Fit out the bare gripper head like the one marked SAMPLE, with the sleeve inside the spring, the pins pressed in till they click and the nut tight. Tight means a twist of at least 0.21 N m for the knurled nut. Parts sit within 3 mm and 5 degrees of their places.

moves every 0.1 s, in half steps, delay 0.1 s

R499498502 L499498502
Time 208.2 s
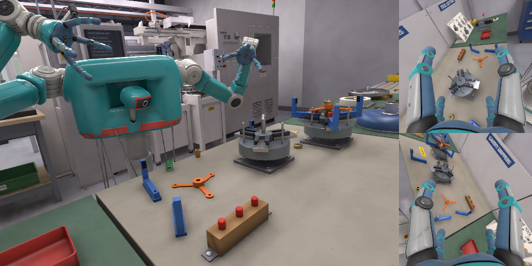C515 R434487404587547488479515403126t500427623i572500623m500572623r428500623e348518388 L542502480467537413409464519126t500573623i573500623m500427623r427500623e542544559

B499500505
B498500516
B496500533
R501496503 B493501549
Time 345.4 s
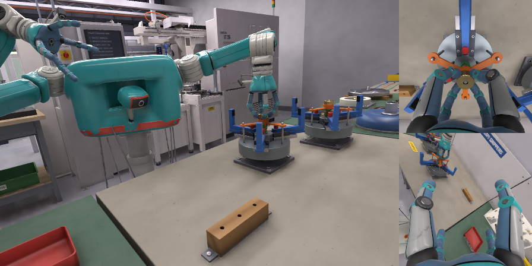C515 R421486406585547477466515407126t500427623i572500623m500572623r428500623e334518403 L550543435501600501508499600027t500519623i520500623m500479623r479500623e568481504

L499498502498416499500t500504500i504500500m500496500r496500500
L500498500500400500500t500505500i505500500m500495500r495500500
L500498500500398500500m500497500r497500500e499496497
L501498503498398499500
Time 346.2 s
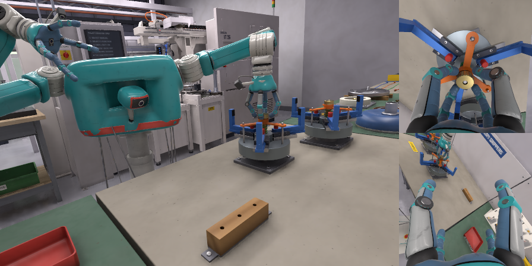C515 R421486406585547477466515407126t500427623i572500623m500572623r428500623e334518403 L550543435501600501405500533038t500526623i526500623m500474623r474500623e568481504

L499498502498398499500
L501496503500398500500
L500496500500396500500e498492499
L500498500498396499500
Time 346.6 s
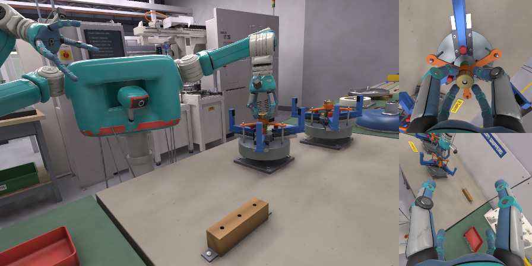C515 R421486406585547477466515407126t500427623i572500623m500572623r428500623e334518403 L550543435500600501410501457038t500526623i526500623m500474623r474500623e568481504

L500498500498396499500
L501498503500398500500
L499498502500398500500
L499498502500396500500
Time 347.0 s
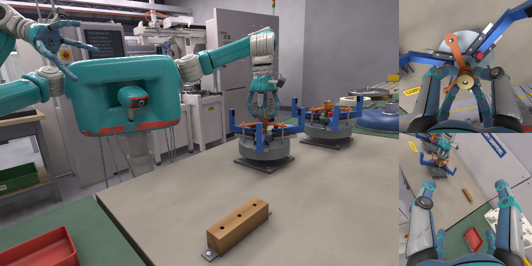C515 R421486406585547477466515407126t500427623i572500623m500572623r428500623e334518403 L550543435500600500467500406038t500526623i526500623m500474623r474500623e567480504

L499496502498396499500
L499496502499396497500
L499498502500396500500
L499498502500398500500
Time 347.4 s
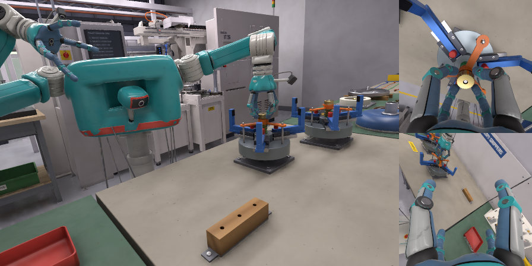C515 R421486406585547477466515407126t500427623i572500623m500572623r428500623e334518403 L550543435501600500534500406038t500526623i526500623m500474623r474500623e568480504

L502498501500398500500
L500498500500396500500
L499498502500396500500
L499496502498398499500
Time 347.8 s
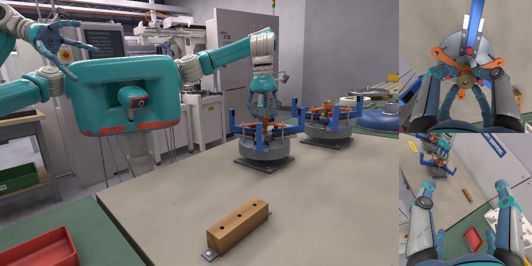C515 R421486406585547477466515407126t500427623i572500623m500572623r428500623e334518403 L550543435500600501591500458038t500526623i526500623m500474623r474500623e568480504

L499496502498398499500e497490501
L499498502500396500500
L500498500500404500500
L500498500500442500500
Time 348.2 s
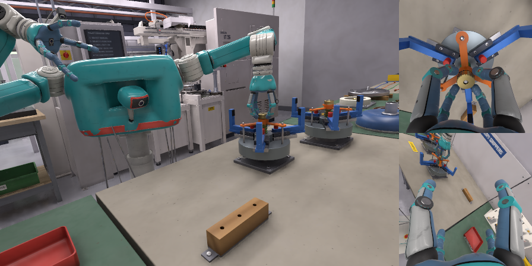C515 R421486406585547477466515407126t500427623i572500623m500572623r428500623e334518403 L550543435500600500594500534038t500526623i526500623m500474623r474500623e567479504

L499496502500480500500
L499498502500496500500
hold
Lt500496500i497500500m500504500r503500500
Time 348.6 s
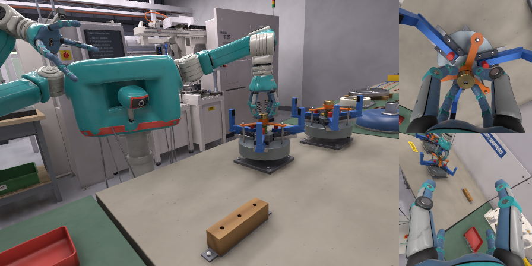C515 R421486406585547477466515407126t500427623i572500623m500572623r428500623e334518403 L550543435500600500575499566038t500526623i526500623m500474623r474500623e567479504

L499496502500502500500t500495500i496500500r504500500
L499496502500504500500t500495500m500504500
L499498502500506500500t500495500i496500500m500505500r504500500
L501498503500514500500t500499500i496500500m500505500r504500500
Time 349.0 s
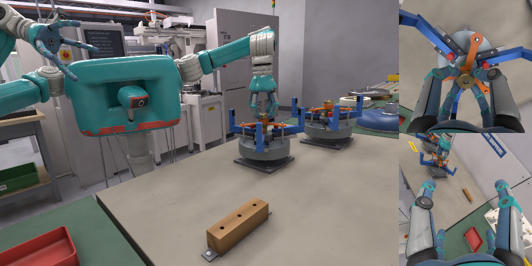C515 R421486406585547477466515407126t500427623i572500623m500572623r428500623e334518403 L550543435500600500577499564030t500521623i522500623m500478623r477500623e567479504

L499498502500546500500r504500500
L499498502500582500500i496500500m500500499r499500500
L499498502500600500500t500491497i492500497m500509496r509500497
L499498502500604500500t500484493i483500491m500519490r518500491
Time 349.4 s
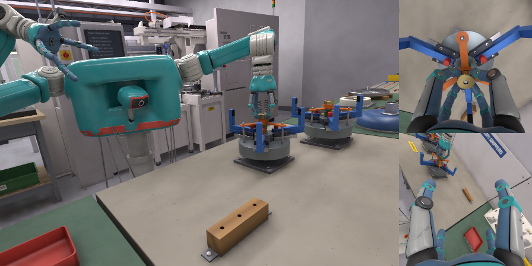C515 R421486406585547477466515407126t500427623i572500623m500572623r428500623e334518403 L550543435500600500597499526029t500521624i520500623m500479623r478500623e567480504

L500498500500604500500t500482491i480500488m500523488r523500488
L499498502502602501500t500486493i484500491m500518491r518500491
L499496502500604500500r517500492
L499496502500604500500t500487494
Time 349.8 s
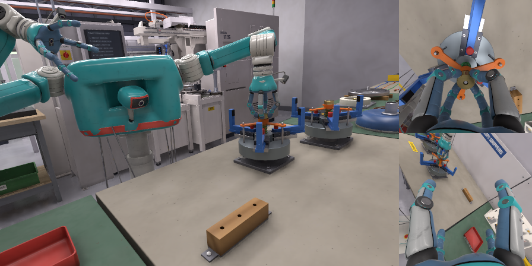C515 R421486406585547477466515407126t500427623i572500623m500572623r428500623e334518403 L550543435500600501586500450025t500519623i519500622m500481622r480500622e568480504

L497496501500602500500t500486493i483500492m500519491r518500491
L497496501500604500500
L499496502500604500500t500484492i481500490m500521489r520500489
L499496502502604501500t500483491i478500488m500524487r523500488e498494499
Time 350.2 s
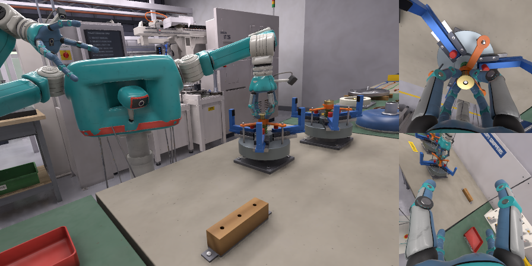C515 R421486406585547477466515407126t500427623i572500623m500572623r428500623e334518403 L550543435501600500525500403025t500519623i519500622m500481623r480500622e568481504

L499496502502602501500t500482490i477500487m500525486r524500487
L499496502500602500500
L499496502500604500500
L499496502500604500500
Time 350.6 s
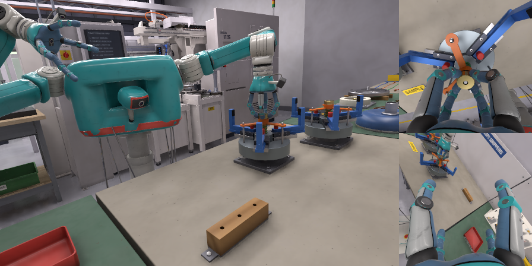C515 R421486406585547477466515407126t500427623i572500623m500572623r428500623e334518403 L550543435501600500450501414024t500519623i519500622m500481623r481500622e567480504

L499496502502604501500
L498496504502602501500
L498496504500602500500
L498496504500604500500
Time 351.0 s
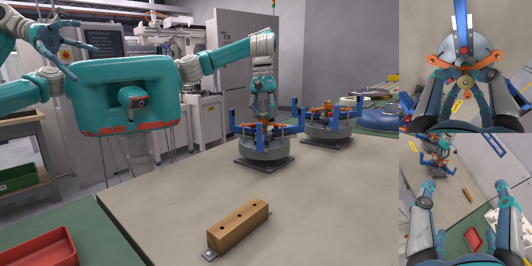C515 R421486406585547477466515407126t500427623i572500623m500572623r428500623e334518403 L550543435501600501403501474024t500519623i519500622m500481623r481500622e568481504

L499496502500604500500
L499496502502604501500
L499496502502602501500
L499498502500602500500e499494502
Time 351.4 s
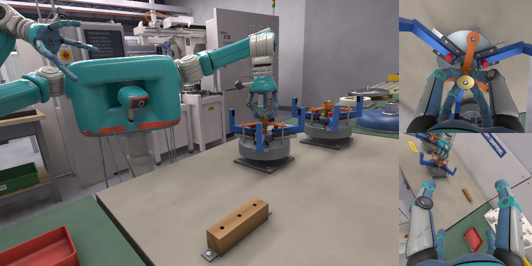C515 R421486406585547477466515407126t500427623i572500623m500572623r428500623e334518403 L550543435501600500409501542024t500519623i519500622m500481623r481500622e568481504

L499496502500602500500
L499496502502604501500
L499498502502604501500
L499498502500596500500
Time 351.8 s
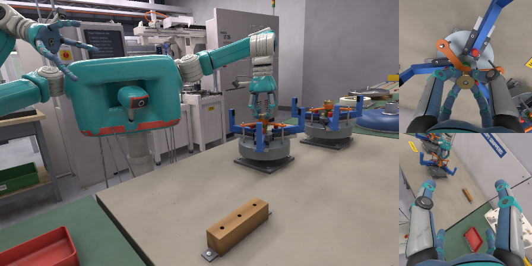C515 R421487406585547477466515407126t500427623i572500623m500572623r428500623e334518403 L550543435501600501474499597024t500519623i518500622m500481622r481500622e568481504

L499496502500560500500
hold
hold
L499496502500500500500
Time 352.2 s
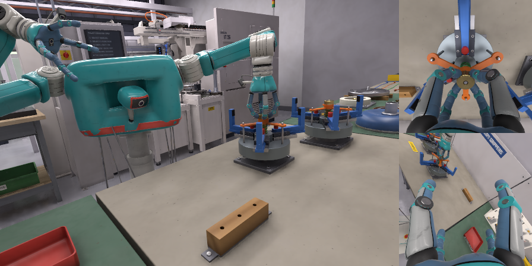C515 R421486406585547477466515407126t500427623i572500623m500572623r428500623e334518403 L550543435501600501510499599024t500519623i518500622m500481622r481500622e568481504

hold
Lt500486494i482500491m500519491r519500491
L499496502500498500500t500495498i494500497m500507497r507500497
L499496502500496500500t500501500i501500500m500499500r499500500
L499498502500494500500t500502500i502500500m500498500r498500500
L499498502500488500500t500503500i503500500m500497500r497500500
L499498502498454499500t500504500i504500500m500496500r496500500
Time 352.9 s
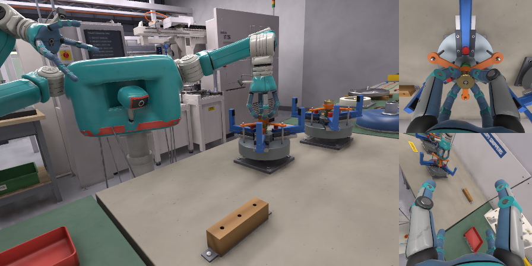C515 R421486406585547477466515407126t500427623i572500623m500572623r428500623e334518403 L550543435501600501508499600028t500521623i520500623m500479623r479500623e568481504

L501498503498416499500t500504500i504500500m500496500r496500500
L501498503500400500500t500503500i504500501
L499498502500398500500m500498500
L500498500500398500500
